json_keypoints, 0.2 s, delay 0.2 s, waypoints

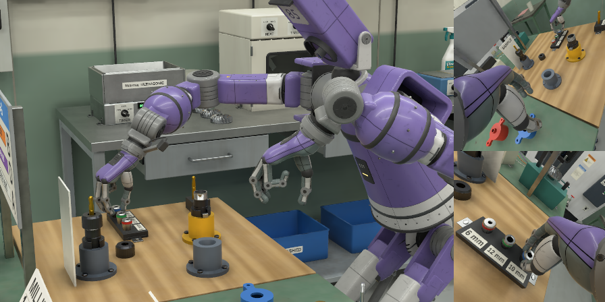R 656 -146 37, 0 0 -100, 99 16 0, 16, tips 15 31 124, 24 61 125, 6 62 125, -11 43 56. L 455 370 193, 0 -3 -100, -81 59 -2, 54, tips 15 -12 124, 24 -81 125, 6 -81 125, -10 -40 66. Base. Camera 1065 1591 636, -36 -90 -25, -93 38 -1
{"right": {"points": [656.1, -145.5, 157.3, 637.9, -148.7, 37.4, 673.6, -143.0, 37.2], "thumb": [15.4, 30.5, 124.2], "index": [24.0, 61.2, 125.2], "middle": [6.4, 62.2, 125.2], "ring": [-10.6, 43.1, 55.8]}, "left": {"points": [455.8, 374.6, 313.0, 425.3, 392.4, 192.4, 485.3, 348.6, 193.7], "thumb": [15.1, -11.9, 124.2], "index": [23.6, -80.9, 125.1], "middle": [6.3, -81.5, 125.0], "ring": [-10.0, -40.4, 65.5]}, "base": [0.0, 0.0, 0.000]}

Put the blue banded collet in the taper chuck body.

{"right": {"points": [656.0, -145.3, 158.0, 644.8, -147.3, 38.0, 666.4, -143.9, 38.0], "thumb": [16.9, 44.6, 120.2], "index": [23.0, 53.8, 123.4], "middle": [6.0, 56.5, 122.7], "ring": [-10.1, 41.7, 56.5]}, "left": {"points": [475.3, 315.1, 312.9, 446.2, 334.8, 192.2, 500.5, 283.3, 193.9], "thumb": [15.6, -11.1, 124.6], "index": [24.1, -81.4, 125.5], "middle": [7.4, -81.5, 125.0], "ring": [-10.1, -41.1, 65.0]}, "base": [-0.5, -0.3, 0.000]}
